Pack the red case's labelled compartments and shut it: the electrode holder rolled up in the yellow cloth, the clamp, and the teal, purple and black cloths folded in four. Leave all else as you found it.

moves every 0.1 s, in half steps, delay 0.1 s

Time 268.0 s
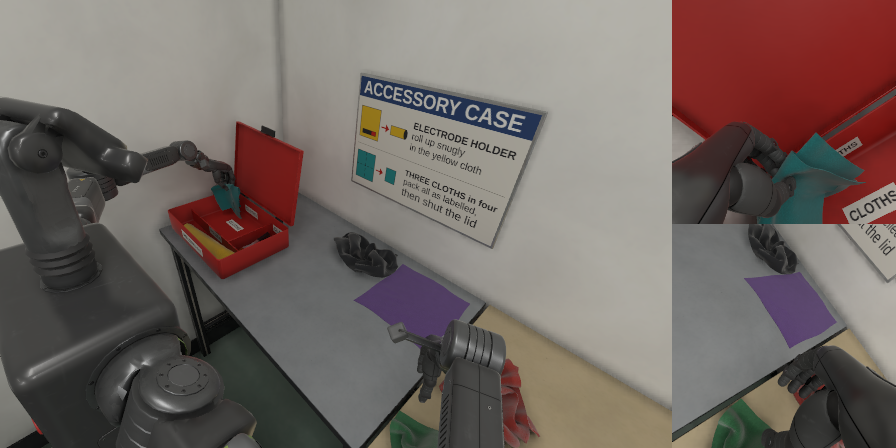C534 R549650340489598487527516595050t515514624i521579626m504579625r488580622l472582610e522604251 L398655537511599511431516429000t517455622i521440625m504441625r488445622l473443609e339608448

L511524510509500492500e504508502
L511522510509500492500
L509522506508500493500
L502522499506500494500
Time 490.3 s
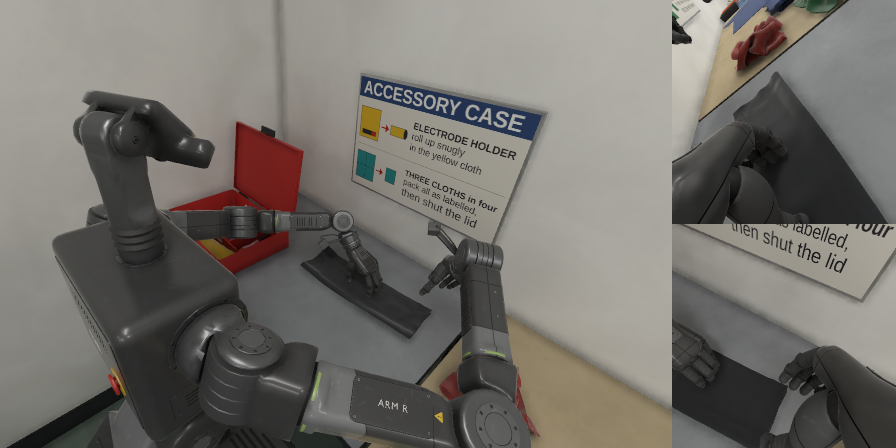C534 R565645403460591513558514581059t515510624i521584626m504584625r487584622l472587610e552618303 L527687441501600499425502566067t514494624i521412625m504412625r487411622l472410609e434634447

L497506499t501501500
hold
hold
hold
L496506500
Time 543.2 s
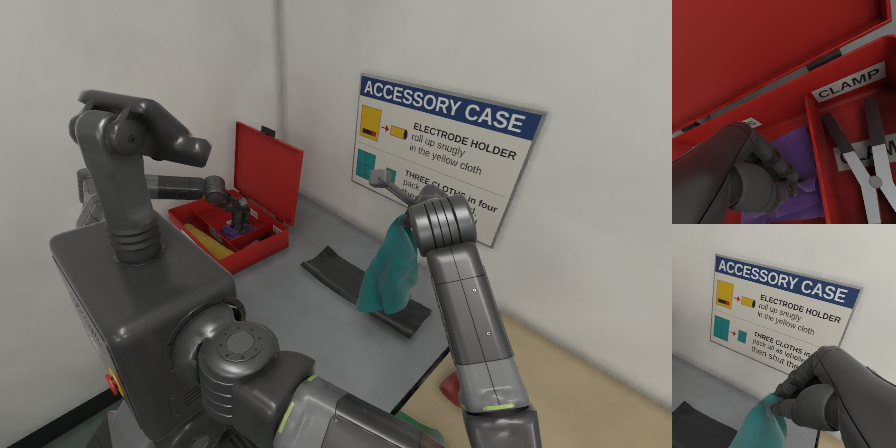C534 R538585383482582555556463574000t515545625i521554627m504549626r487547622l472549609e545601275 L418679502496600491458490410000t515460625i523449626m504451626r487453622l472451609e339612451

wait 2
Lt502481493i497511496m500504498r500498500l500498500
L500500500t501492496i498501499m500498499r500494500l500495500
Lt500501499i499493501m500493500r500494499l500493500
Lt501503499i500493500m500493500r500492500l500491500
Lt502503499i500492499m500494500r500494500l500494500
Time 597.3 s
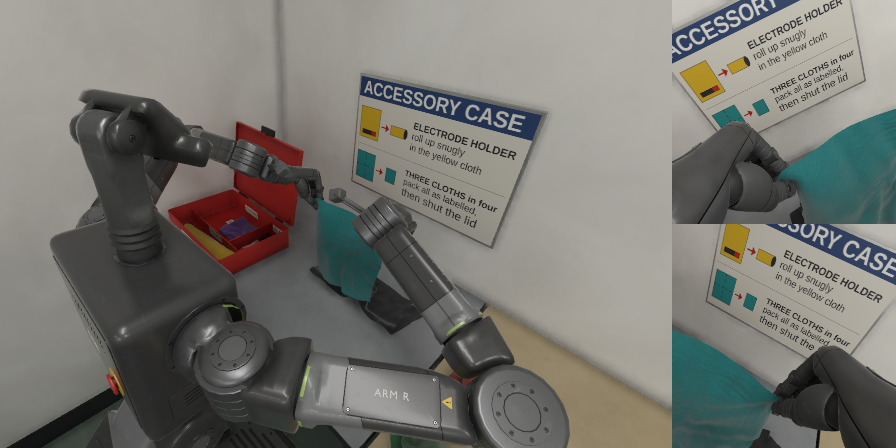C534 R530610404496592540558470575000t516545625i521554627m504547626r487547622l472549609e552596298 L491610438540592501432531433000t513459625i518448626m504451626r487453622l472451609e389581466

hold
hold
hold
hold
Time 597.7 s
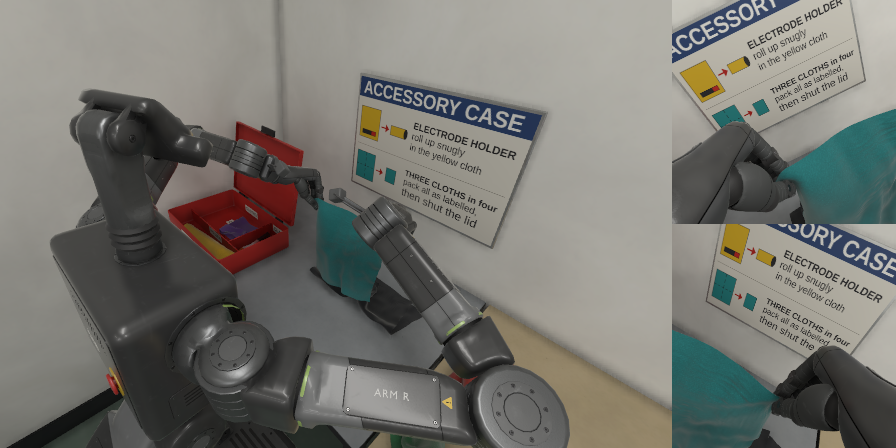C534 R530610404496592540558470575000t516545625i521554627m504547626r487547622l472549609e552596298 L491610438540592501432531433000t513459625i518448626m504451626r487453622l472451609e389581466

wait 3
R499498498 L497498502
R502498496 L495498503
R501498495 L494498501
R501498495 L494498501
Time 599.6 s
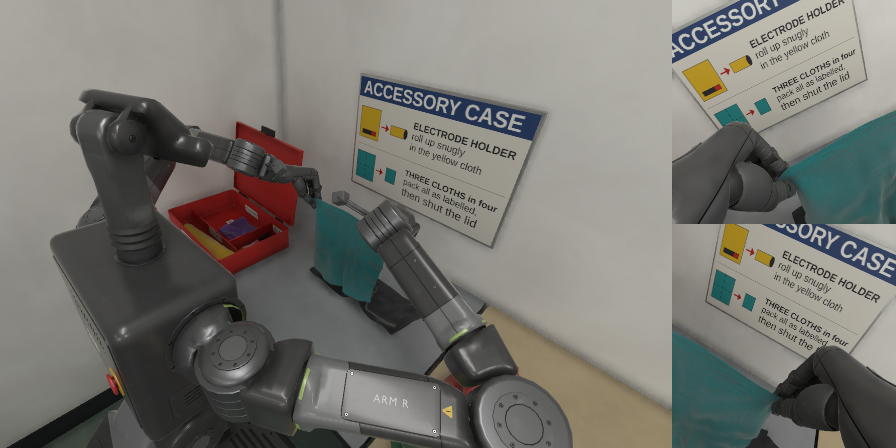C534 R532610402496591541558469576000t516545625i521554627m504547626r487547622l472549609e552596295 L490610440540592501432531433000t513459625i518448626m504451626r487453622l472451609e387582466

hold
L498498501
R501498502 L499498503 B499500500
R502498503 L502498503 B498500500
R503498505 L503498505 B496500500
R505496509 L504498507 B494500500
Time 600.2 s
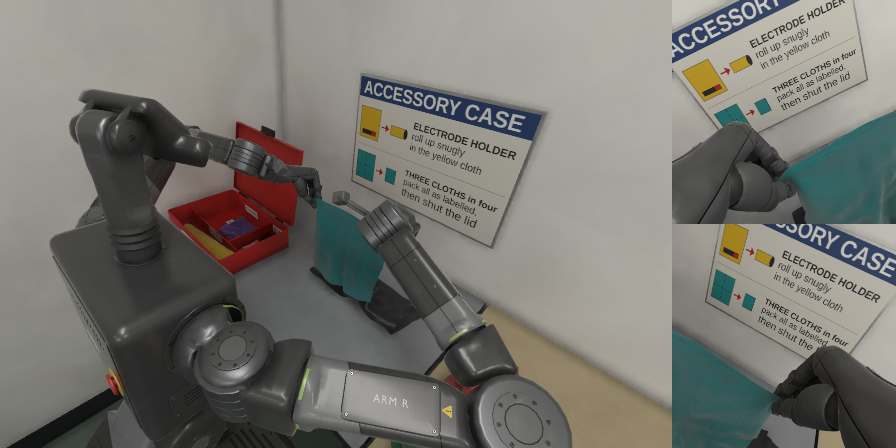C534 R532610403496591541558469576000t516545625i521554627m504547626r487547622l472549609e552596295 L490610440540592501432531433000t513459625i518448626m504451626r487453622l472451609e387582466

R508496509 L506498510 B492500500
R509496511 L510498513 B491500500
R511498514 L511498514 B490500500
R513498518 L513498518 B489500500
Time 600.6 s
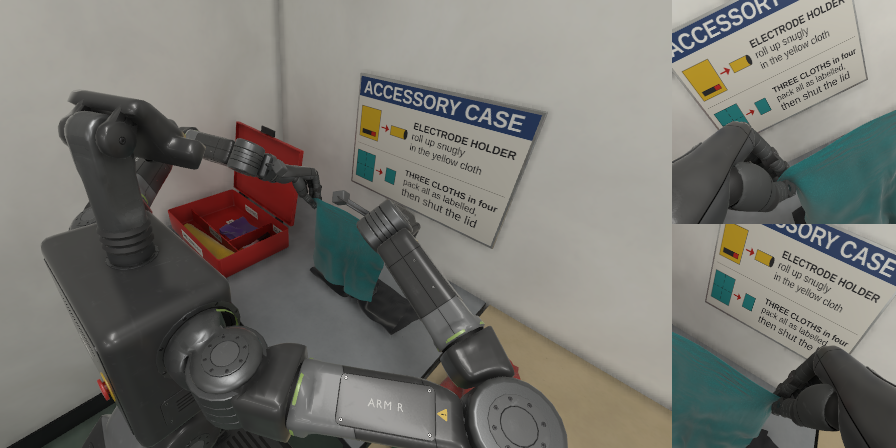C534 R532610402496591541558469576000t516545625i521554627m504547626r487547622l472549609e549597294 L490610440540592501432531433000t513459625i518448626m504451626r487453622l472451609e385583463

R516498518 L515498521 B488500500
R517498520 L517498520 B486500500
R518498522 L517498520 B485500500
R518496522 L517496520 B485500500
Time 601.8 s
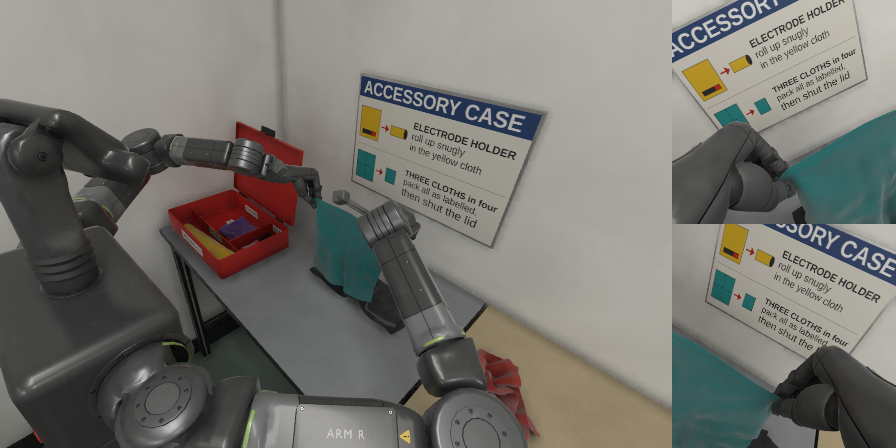C534 R532610403496591540558469576000t516545625i521554627m504547626r487547622l472549609e539598291 L490610440540592501432531433000t513459625i518448626m504451626r487453622l472451609e379585450

R517496520 L517498520 B487500500
R517500520 L517500520 B487500500
R515496517 L514496520 B488500500
R513496513 L510496513 B489500500
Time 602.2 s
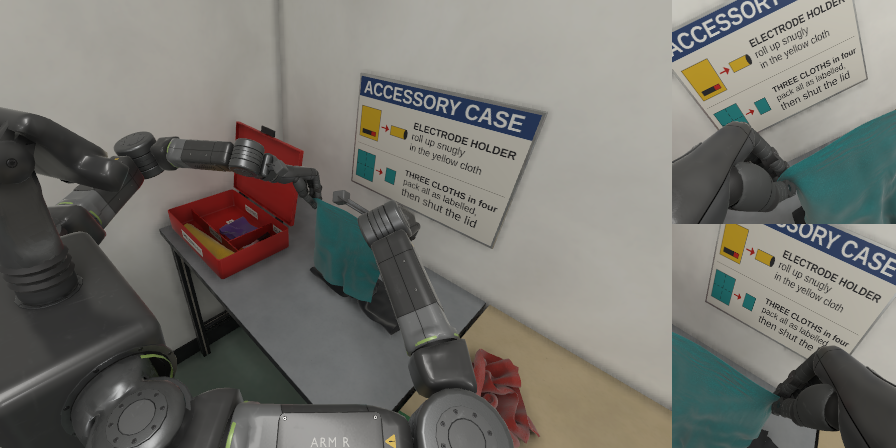C534 R532611403496591540558469576000t516545625i521554627m504547626r487547622l472549609e534597290 L490611440540592501432530433000t513459625i518448626m504451626r487453622l472451609e378585444

R512496512 L510496513 B491500500
R509498511 L509498511 B492500500
R508498509 L506498510 B494500500
R504498507 L504500507 B495500500
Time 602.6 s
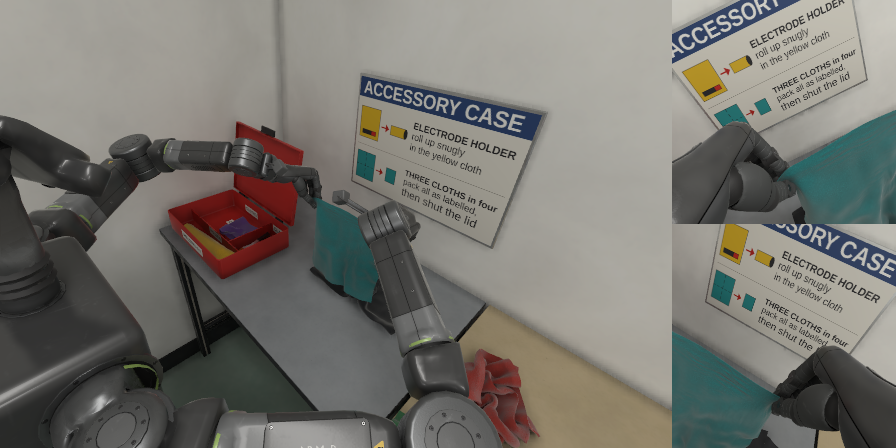C534 R532610403496591540558469576000t516545625i521554627m504547626r487547622l472549609e532597290 L490610440540592501432531433000t513459625i518448626m504451626r487453622l472451609e377586442

R502496503 L500498504
L499498503
hold
hold
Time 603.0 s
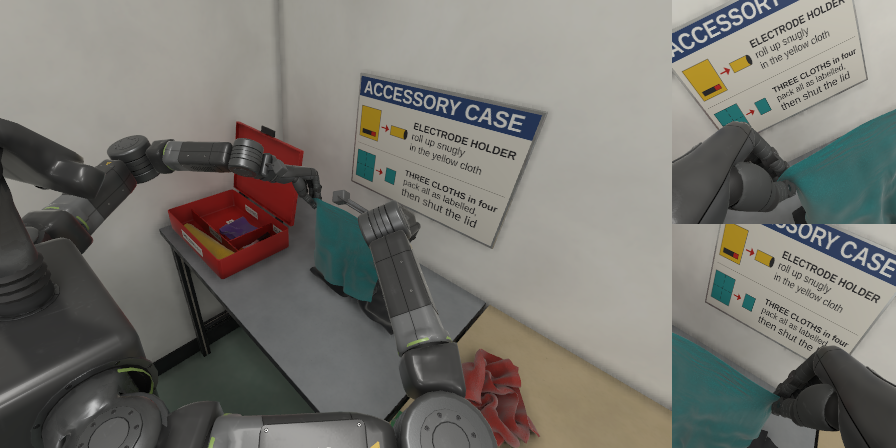C534 R532610403496591541558469576000t516545625i521554627m504547626r487547622l472549609e531597290 L490610440540592501432531433000t513459625i518448626m504451626r487453622l472451609e377586441

hold
hold
hold
R497498499 L497498499
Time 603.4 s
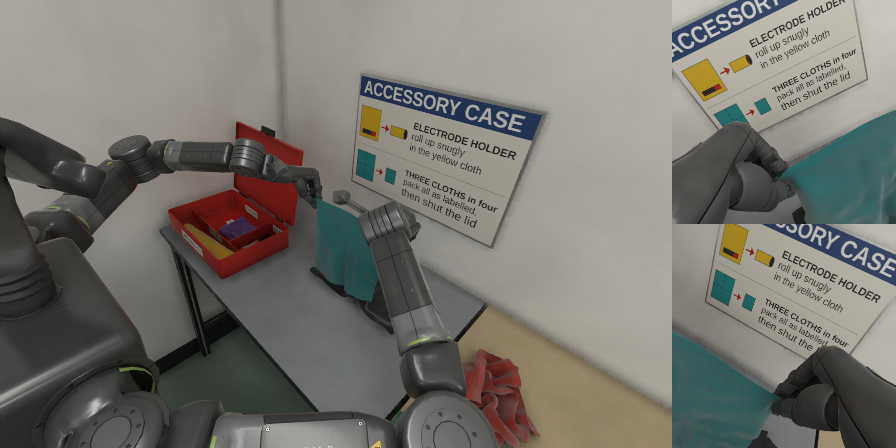C534 R532610403496591541558469576000t516545625i521554627m504547626r487547622l472549609e531597290 L490610440540592501432531433000t513459625i518448626m504451626r487453622l472451609e377586441

hold
hold
hold
hold
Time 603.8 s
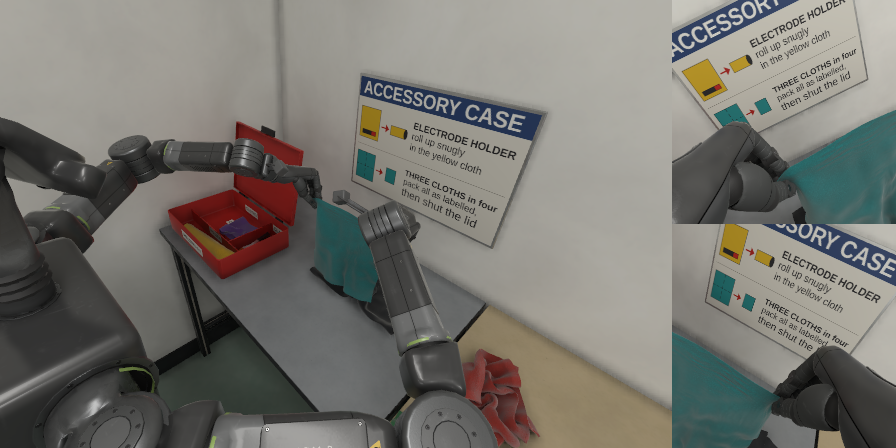C534 R532610403496591541558469576000t516545625i521554627m504547626r487547622l472549609e531597290 L490611440540592501432531433000t513459625i518448626m504451626r487453622l472451609e377586441

hold
hold
hold
hold
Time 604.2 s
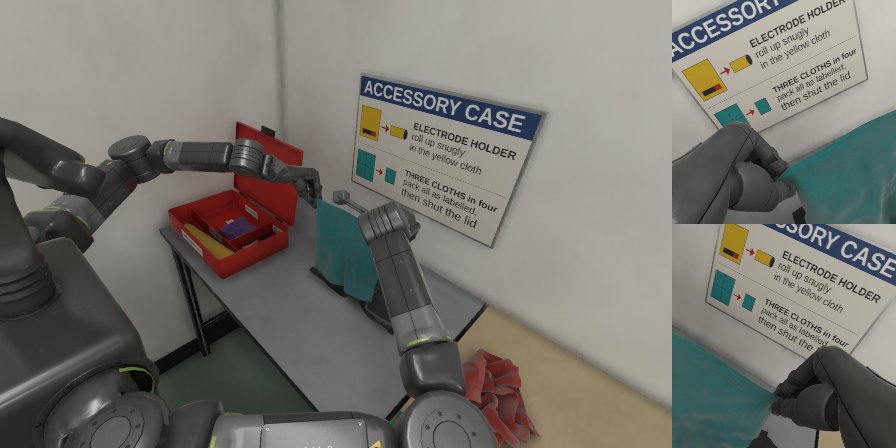C534 R532610403496591541558469576000t516545625i521554627m504547626r487547622l472549609e531597290 L490611440540592501432531433000t513459625i518448626m504451626r487453622l472451609e377586441

hold
R495506496 L495508496
R493518492 L493518492
R491530489 L491530489
R488540488 L488538488
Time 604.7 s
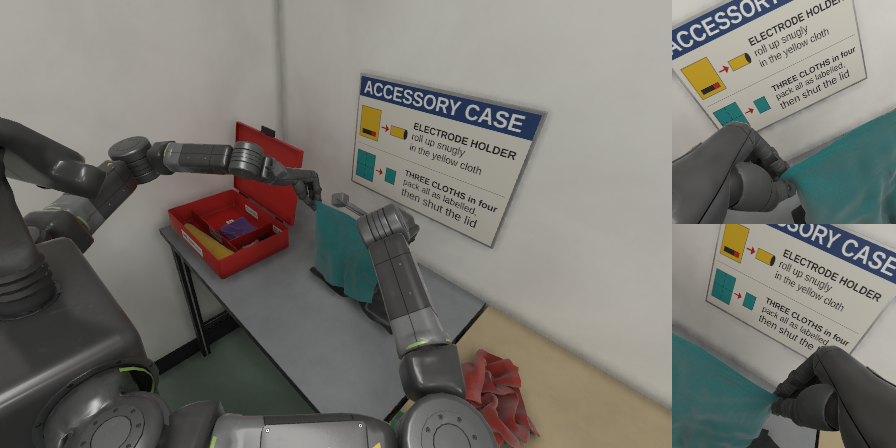C534 R532612402496591541558469576000t516545625i521554627m504547626r487547622l472549609e531598289 L490613439540592501432531433000t513459625i518448626m504451626r487453622l472451609e376587441

R487546487 L486548485
R486550485 L486550485
R485550483 L485550483
R485550483498500501500 L485550483e490520503
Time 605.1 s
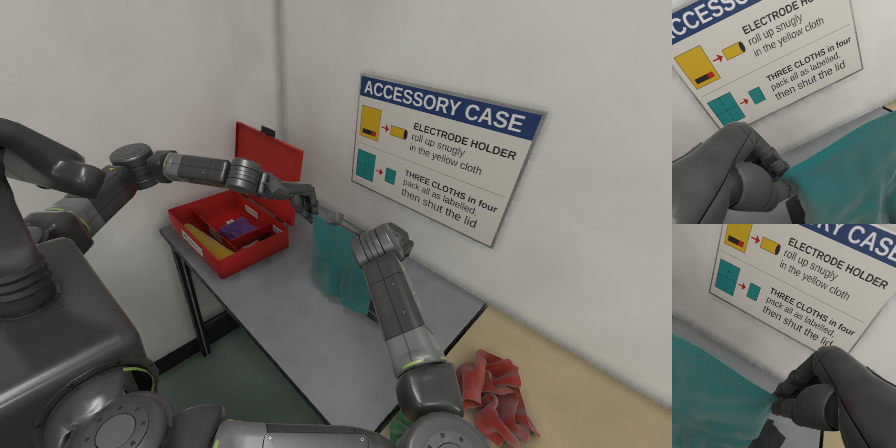C534 R529623400496591541558469576000t516545625i521554627m504547626r487547622l472549609e531604284 L487623436540592501432531433000t513459625i518448626m504451626r487453622l472451609e374594442

R482550483497500502500 L482550483498500501500
R481548481497500502500 L481548481497500502500
R480546479497500502500e499510482 L481546481495500503500
R479546477495500503500 L480544479496500505500
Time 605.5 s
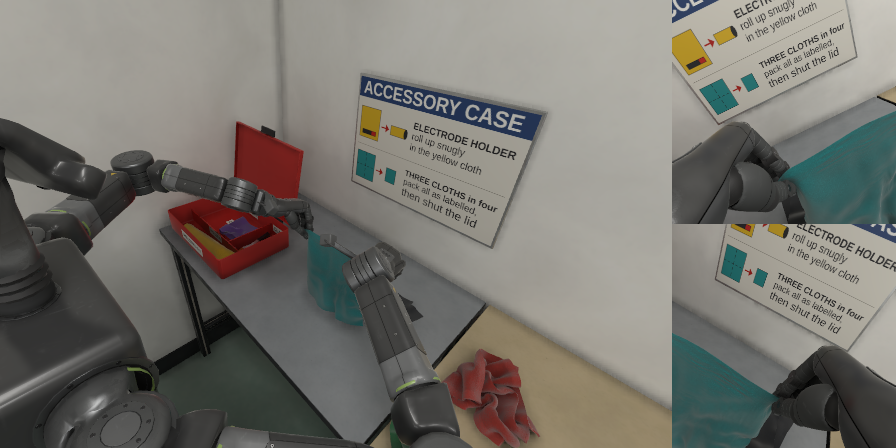C534 R526633396495592539558471576000t516545625i521554627m504547626r487547622l472549609e531607282 L484633433540592500432530433000t513459625i518448626m504451626r487453622l472451609e373597443

R478542476495500503500 L476544475496500505500
R476540472495500503500 L474540472498500504500
R474540472495500503500 L474540472496500505500
R474538472495500503500 L474538472496500505500e493514500
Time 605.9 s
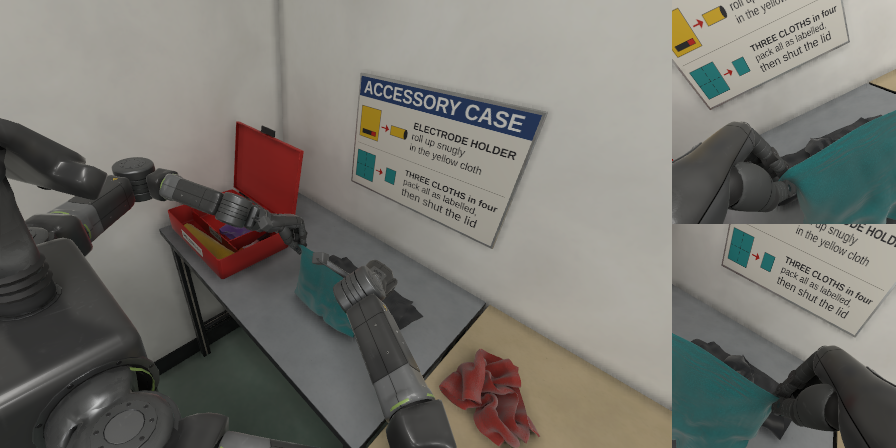C534 R521643391493593536559475577000t516545625i521554627m504547626r487547622l472549609e530610277 L479643427537593498431525432000t513459625i518448626m504451626r487453622l472451609e371603443

R472538470496500505500 L474538472495500503500e493514500
R472538470496500505500 L472538470495500503500e493516500
R472538470495500503500 L472540470496500505500
R472538470495500503500 L472536470496500505500
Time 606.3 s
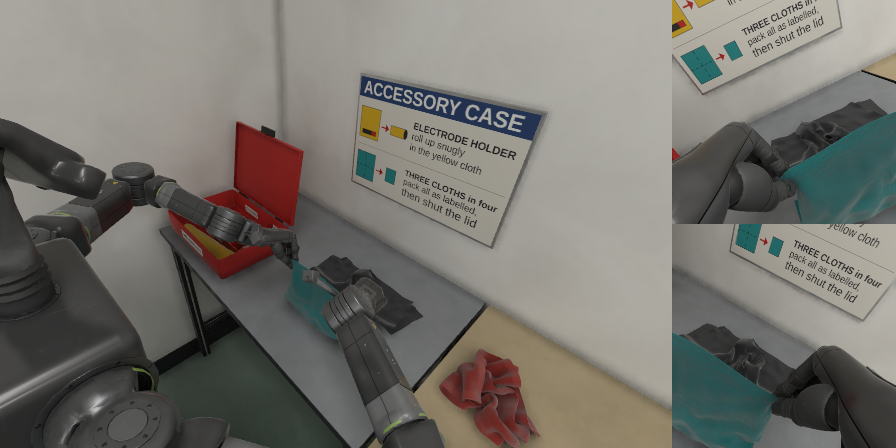C534 R516652385490594533559479578000t516546625i521554627m504547626r487547622l472549609e529613273 L474652421534594494431521431000t513459625i518448626m504451626r487453622l472451609e369606443

R472536470495500503500 L472538470496500505500
R471536468495500503500 L470536469496500505500
R470532466495500503500 L469534467496500505500
R468532466495500503500 L468532466
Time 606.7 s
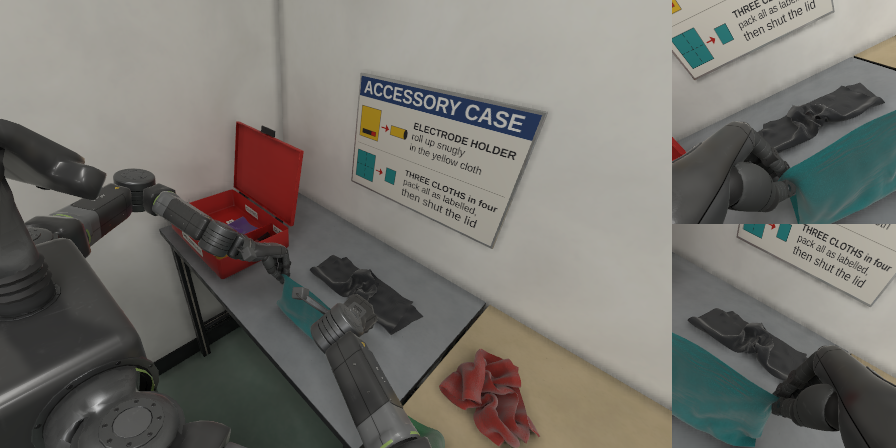C534 R510660378488595530560483578000t516546625i521554627m504547626r487547622l472549609e528616269 L468660415531595492430517431000t513459625i518448626m504451626r487453622l472451609e368611443

R468530466495500503500 L469530465497500502500e495514499
R469530465495500503500 L468530466496500505500
R469530465496500505500 L468528466496500505500
R468530466496500505500 L469530465496500505500
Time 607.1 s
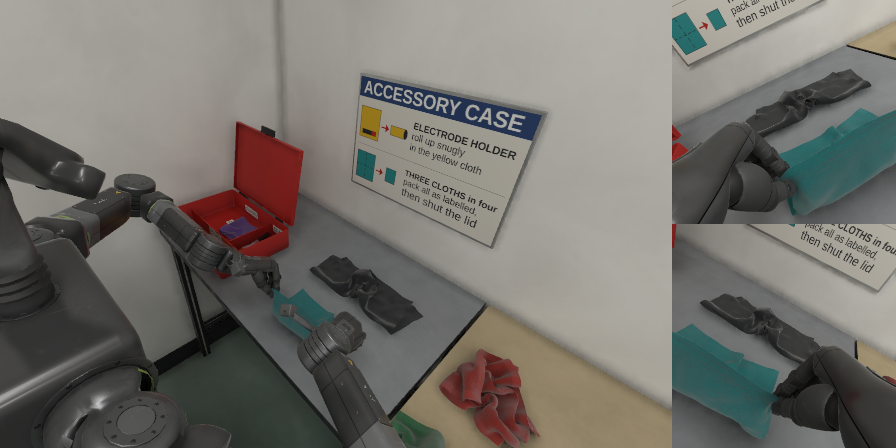C534 R505666372486595527560486579000t516546625i521555627m504547626r487547622l472549609e527617266 L463666409529595490430514430000t513459625i518448626m504451626r487453622l472451609e367613442

R469528467497500502500 L470530466
R472526470497500502500 L472526470497502502500
R478520476497500502500e497498490 L478520478497502502500
R485514483 L482514483497500502500
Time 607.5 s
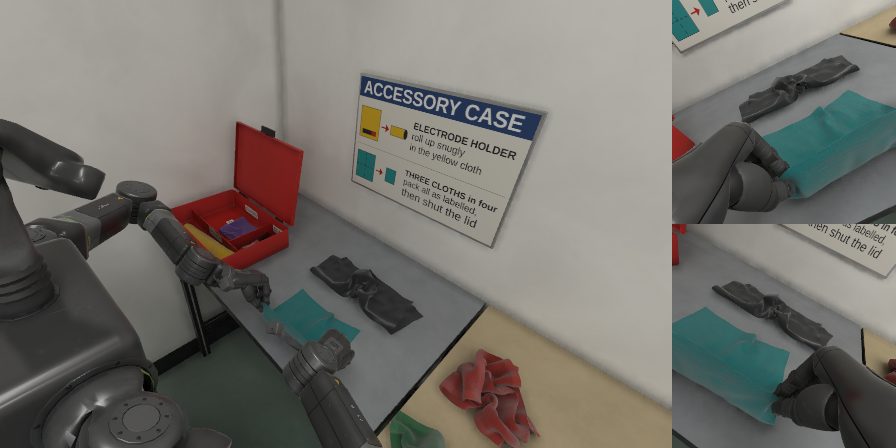C534 R499672365484596525561490579000t516546625i521555627m504547626r487547622l472549609e525619262 L457672402526596488429510430000t513459625i518448626m504451626r487453622l472451609e366618441

R492506491498500501500 L490508492
hold
L500498500
hold
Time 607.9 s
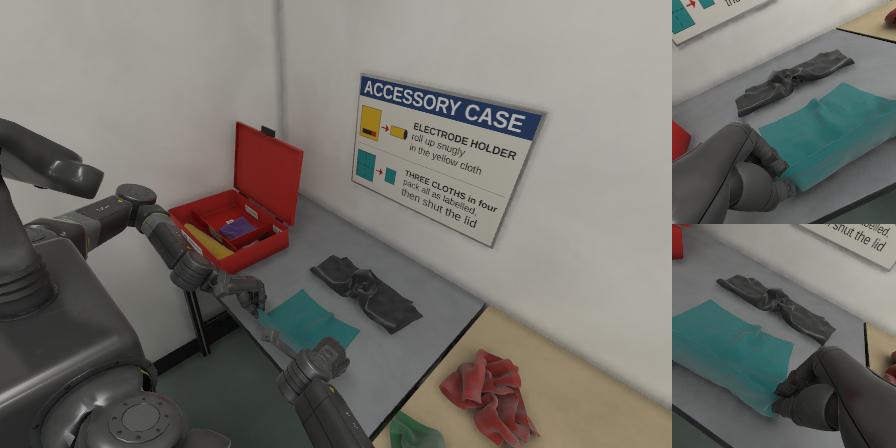C534 R497674362483596523561492579000t516546625i521555627m504547626r487547622l472549609e525619261 L455674399526596486429509430000t513459625i518448626m504451626r487453622l472451609e366620441

hold
hold
R498498501
R499498503
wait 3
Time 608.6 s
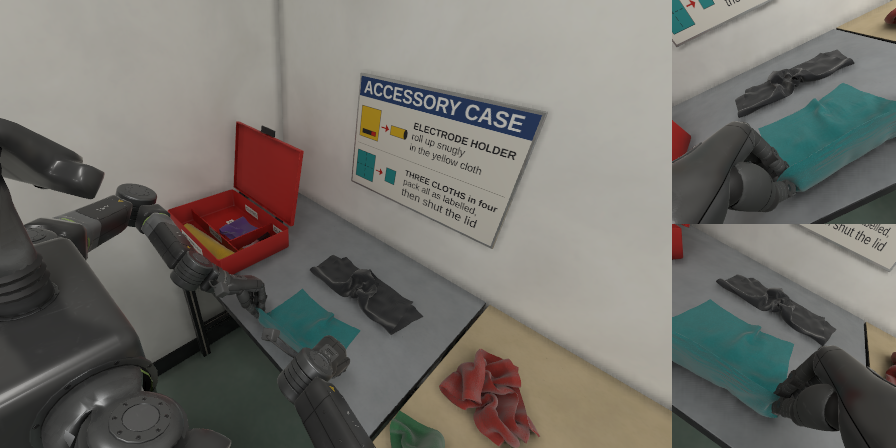C534 R497674363483596523561492579000t516546625i521555627m504547626r487547622l472549609e525619262 L455674399526596486429509430000t513459625i518448626m504451626r487453622l472451609e366620441

R503494505497500502500 L501494506498500504500
R508486514491500505500 L507488515494500509500
R513478522487500510500 L514480524488500512500
R518474529484500512500 L518474529485500514500e507456508
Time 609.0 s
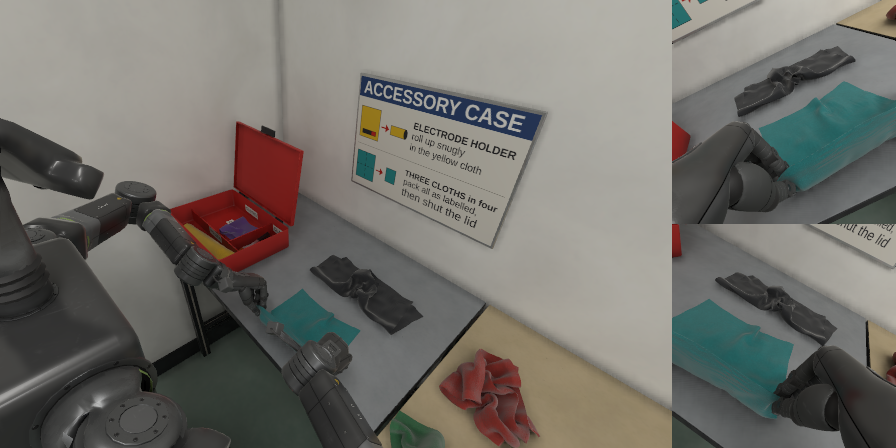C534 R498672365480596518561498579000t516546625i521555627m504547626r487547622l472549609e527617265 L456672402520596482429502430000t513459625i518448626m504451626r487453622l472451609e366616442

R522474533480500514500 L521474534484500516500
R524476537479500515500 L523476538484500519500
R526482540479498515500 L526482540482500520500
R526488540479498515500 L528488539481500519500
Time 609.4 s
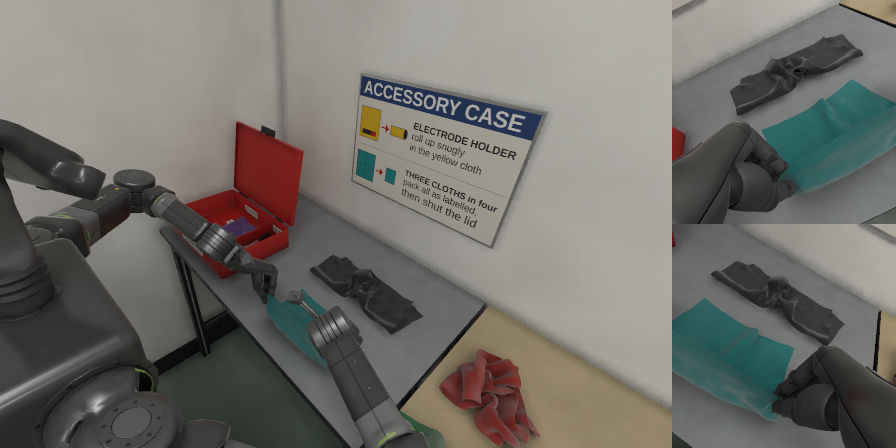C534 R503668372469595504560516579000t516546625i522555627m504547626r487547622l472549609e529615275 L461668409508595470430484431000t513459625i518448626m504451626r487453622l472451609e369608443

R528494542479500515500 L528492542484500519500
R528496542479500512500e504490565 L529496541485502518500
R526504540483500510500e501494560 L528502539486502515500
R525510538485500509500e499498557 L527510537487500513500
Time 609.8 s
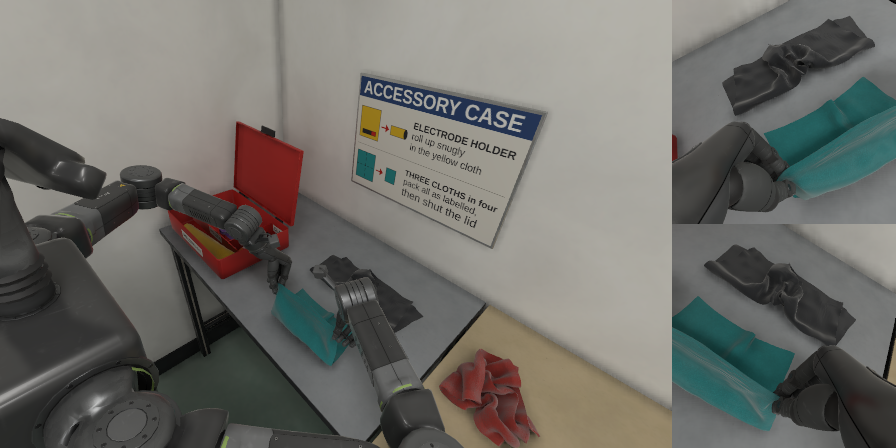C534 R508667379461592492557531576000t516546625i522555627m504547626r487547622l472549609e530614285 L466667416496592461432469434000t513459625i518448626m504451626r487453622l472451609e374606442

R524518537486500508500 L524518537489500513500
R526520536486500508500 L524520537491500512500
R525522534486500508500 L525522534491500512500e543508490
R525524534487500506500 L526526531490500511500e542510489
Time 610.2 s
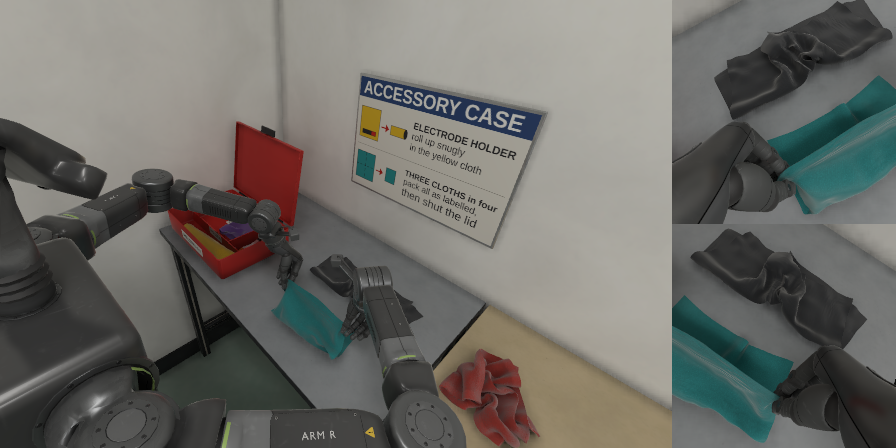C534 R514672388454587481554544571000t516546625i522555627m504547626r487547622l472549609e529615300 L472672425486587453436456437000t513459625i518447626m504451626r487453622l472451609e384608441

R523528530489498504500 L525528529492500510500
R521532527490498503500 L521532527495502508500
R522532524493500504500 L520530525497502507500
R520528521495500503500 L518528522497500507500
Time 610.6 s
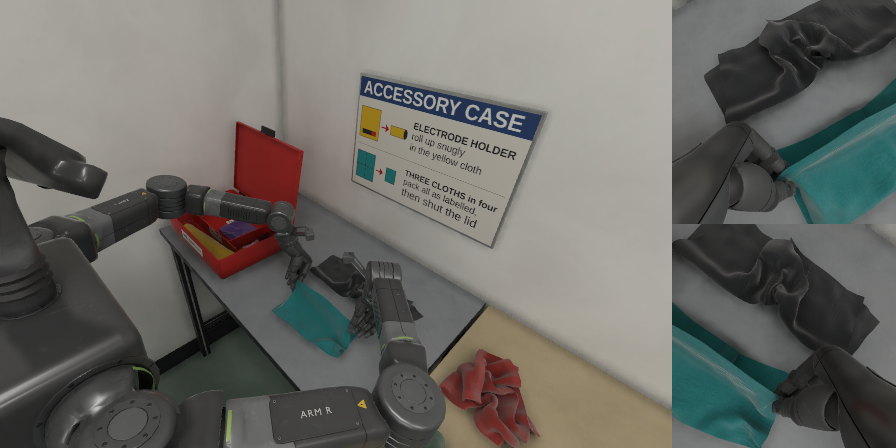C534 R518678393452584475552551569000t516546625i522555627m504547626r487547622l472549609e527616308 L476678430481584449438449440000t513459625i518447626m504451626r487453622l472451609e391611439

R515522517494500501500 L515522517497500507500
R509516511496500500500 L510516513498500504500
R504508507
hold
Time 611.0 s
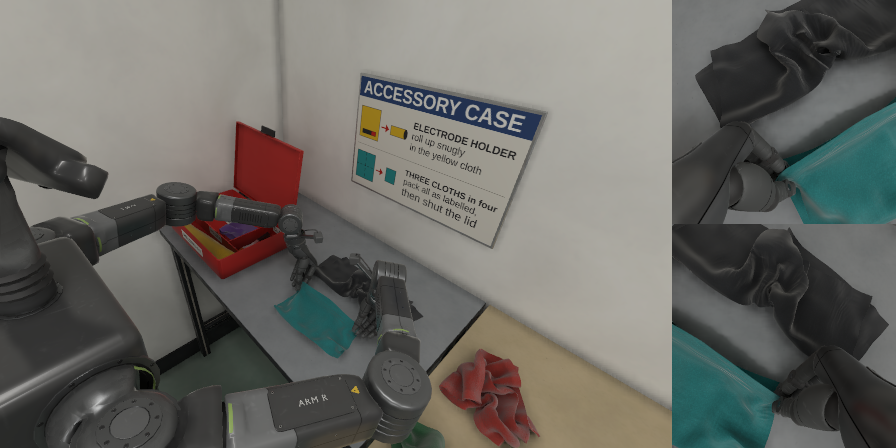C534 R522682397450582472551554567000t516547625i522555627m504547626r487547622l472549609e524619315 L479682433478582447440445441000t513459625i518447626m504451626r487453622l472451609e397614436

L499498498
hold
L499498498
hold
hold
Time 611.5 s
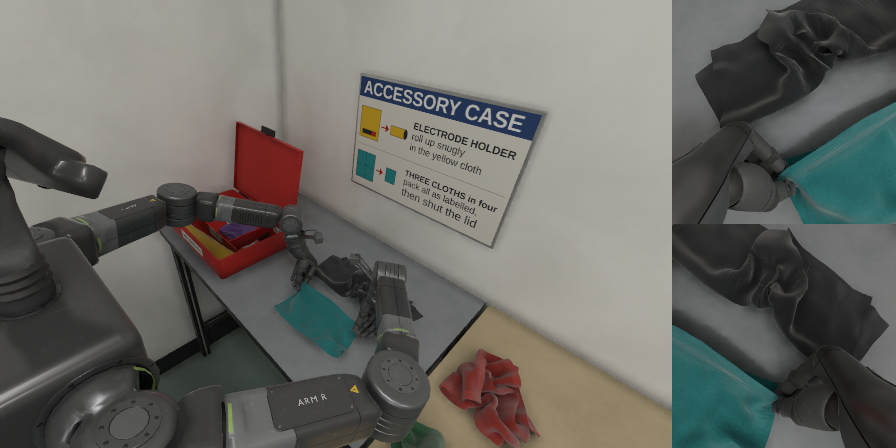C534 R522682397450582472551554567000t516547625i522555627m504547626r487547622l472549609e524619315 L480682433478582447440446441000t513459625i518447626m504451626r487453622l472451609e398614436

L500496500
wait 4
R499496498t501521491 Lt504478491
Rt501515494i498484494m500496497l500501500 L497496499t504483493i502512495m500504497r500499500l500499501
R497494499t500501498i499494497m500503498r500506500l500505500 Lt503497498i502501499m500496499r500492500l500494501
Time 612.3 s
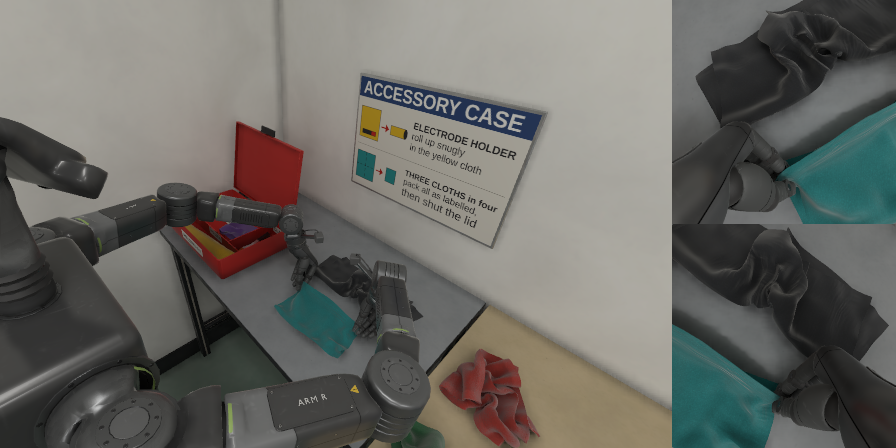C534 R522682397450582472551554567000t516547625i522555627m504548626r487547622l472549609e524619315 L480682433478582447440446441000t513459625i518447626m504451626r487453622l472451609e398614435

Rt499498500i500494498m500502499r500503500l500503500 L496494498t502500499i502501499m500497499r500494500l500495500
R497494499t500491500i500500498m500508500r500508500l500507500 Lt501507500i500494500m500492500r500492500l500489500
Rt499494500i500497498m500505500r500503500l500504500 L499496498t501504500i500497499m500496500r500497500l501496500
R499494498t499489499i499503498m501511500r500507500l500508500 L499496498t500509500i500492499m500492500r500493500l500493500
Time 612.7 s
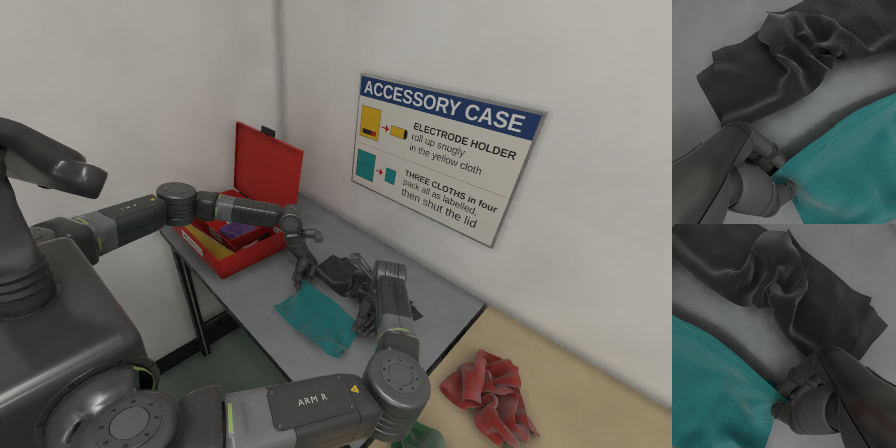C534 R522682397450582472551554567000t515540625i521554625m504554625r487554622l472555609e524619315 L480682433478582447440446441004t515463624i521444625m504443625r487444622l472441609e397614436

Rt500496499i500502499m500503500r500502500l500503500 Lt500503500i500497500m500498500r500497500l500498500
Rt500494500i500507500m500506500r500507500l500507500 L499494498t500507500i500493500m500493500r500492500l500493500
R497496499i500505501 Lt500503500i500497500m500497500r500496500l500496500
R497494499t500492501i500509501m500508500r500509500l500508500 L497494499t500508500i500492500m500492500r500491500l501492500
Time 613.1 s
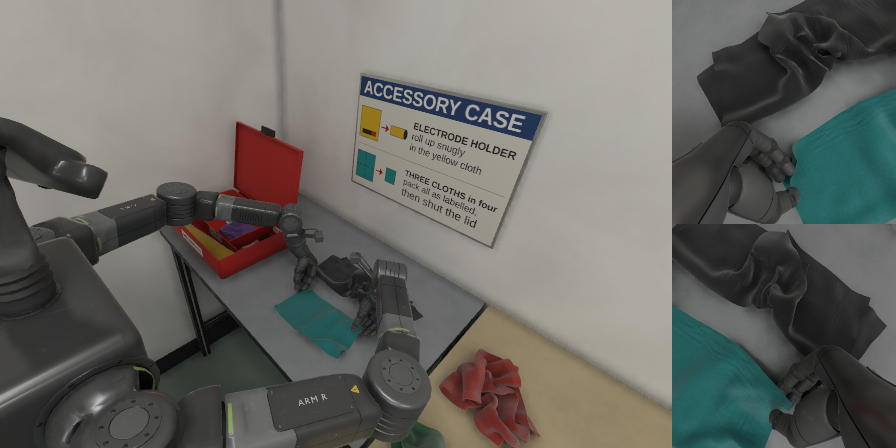C534 R522681397450582472551554567012t515533624i521560625m504561625r487561622l472562609e524619315 L480681433478582447440446441017t515469624i521438625m504437625r487437622l472435609e398614436

Rt500497500i500503500m500503500r500503500l500504500 Lt500502500i500498500m500498500r500497500l500497500
Rt500493500i500507500m500507500r500507500l501507500 Lt500507500i500493500m500493500r500493500l500493500
R499496498t500498500i500502500m500501500r500502500l501502500 L498496497t500502500i500498500m500498500r500498500l500498500
R499494498t500493500i500507500m500506500r500507500l500507500 Lt500507500i500493500m500493500r500493500l500493500
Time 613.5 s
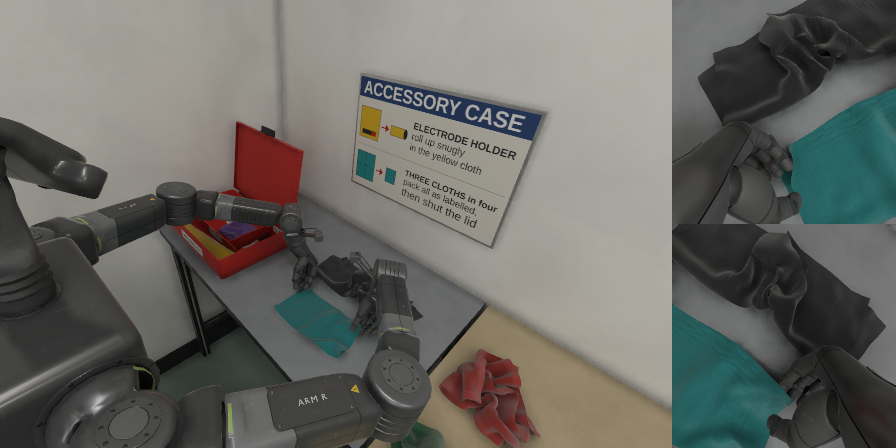C534 R522681397450582472551554567025t515527624i521567625m504567625r487568622l473569609e524618315 L480681433478582447440446441029t515475624i521431625m504431625r487431622l472429610e397614436

Rt500498500i500502500m500502500r500502500l500502500 L497496499t500502500i500498500m500498500r500498500l500498500
R496494498t500493500i500507500m500507500r500507500l500507500 L497496499t500507500i500493500m500493500r500493500l500493500
Rt500498500i500502500m500502500r500502500l500502500 L497494499t500503500i500498500m500498500r500498500l500498500
R499494498t500493500i500507500m500507500r500507500l500507500 Lt500508500i500493500m500493500r500493500l500493500
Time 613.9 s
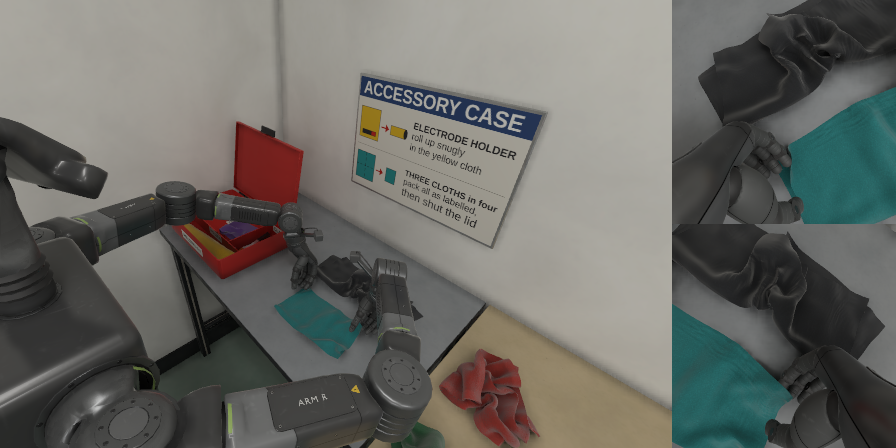C534 R521680396450582472551554567036t515522624i521572625m504573625r487573622l472575609e525618315 L479680433478582447440446441040t515480624i521426625m504426625r487425622l472423610e397613436

Rt500498500i500502500m500502500r500502500l500502500 Lt500502500i500498500m500498500r500498500l500498500
Rt500493500i500507500m500507500r500506500l500507500 L499496498t500507500i500493500m500493500r500494500l500493500
R497496499t500490500i500509500m500509500r500509500l500509500 Lt500507500i500493500m500493500r500493500l501495500
Ll501495500
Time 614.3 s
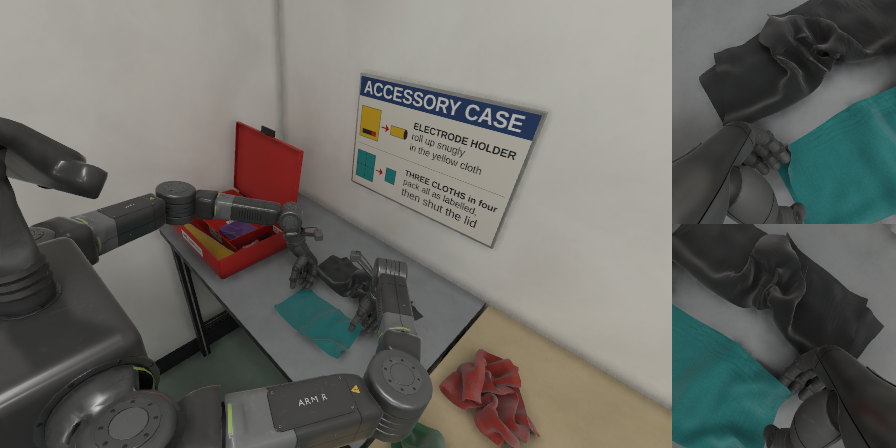C534 R522680396450582472551554567050t514515624i521580625m504580625r487580622l472583610e525618315 L479680433478582447440446441053t515487624i521419625m504419625r487419622l472416610e397613436

R499494498 L497494499t500501500i500499500m500499500r500499500l500499499
R502488496 L495484503502500499500t500502500i500498500m500498500r500498500l500497500
R506478491502500499500 L491472508503500498500
R512466488503500498500 L486458511505500497500t500503500i500497500m500497500r500497500l500497500
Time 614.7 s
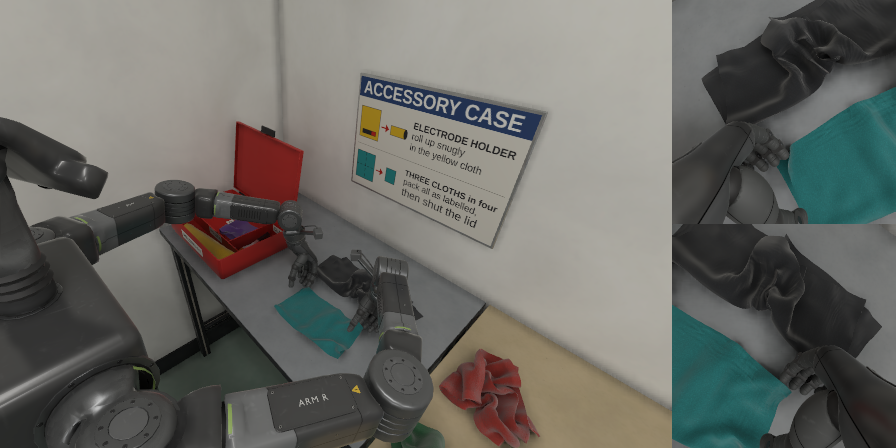C534 R522678396450582472551554567060t514509624i521584625m504584625r487585622l472587609e525618315 L479678434478582448440446441059t515490624i521416625m504416625r487416622l472413610e397613436

R517458485506500499500 L484450512505502497500
R517452482506502499500 L486448508509508495500t500502500i500498500m500498500r500498500l500499500e480468510
R516454476509502499500 L489454502510514494500t500502500e484470508
R513456471515502498500 L493462492511520491500
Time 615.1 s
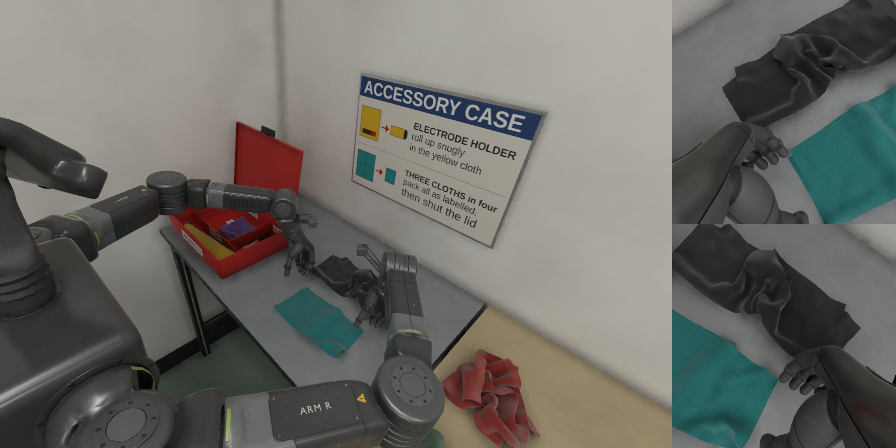C534 R526669393451584477552550569060t514509624i521584625m504584625r487585622l472587609e528614308 L476668436479586454435453441064t515493624i521413625m504413625r487413622l473411609e391606439

R510458466521502499500e516486434 L494468487511522491500m500499500l500499500
R506458464523502500500 L495472484513524490500
R503460463523502500500 L495472484513524490500i500499500r500499500l500498499
R503462463523504500500 L496472481513526490500
